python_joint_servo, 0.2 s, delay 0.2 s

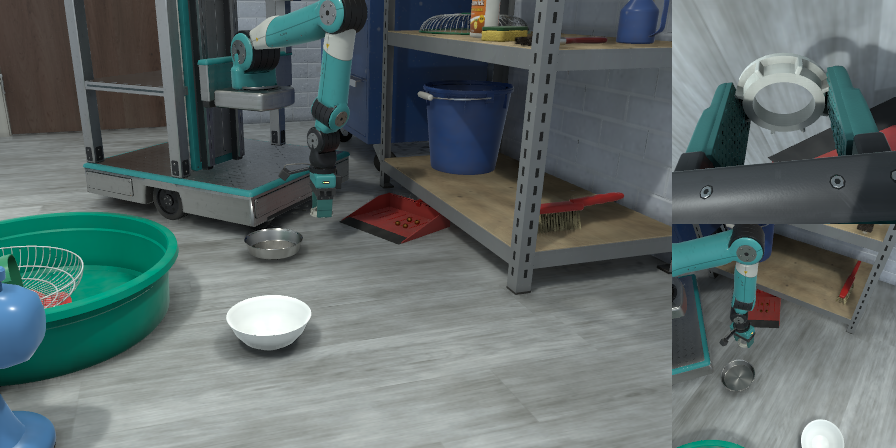R joints 16 67 132 1 -18 -57, 485 -180 94, -2 -1 -100, -66 75 1, 56. Torso joints 85. Camera 1276 -1507 607, -46 82 -34, 87 49 0
arm.servo_j([0.283, 1.171, 2.299, 0.020, -0.310, -0.999])
arm.gripper.move(0.056)
torso.move(0.085)

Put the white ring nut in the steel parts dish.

arm.servo_j([0.711, 1.200, 2.262, 0.012, -0.314, -1.413])
arm.gripper.move(0.045)
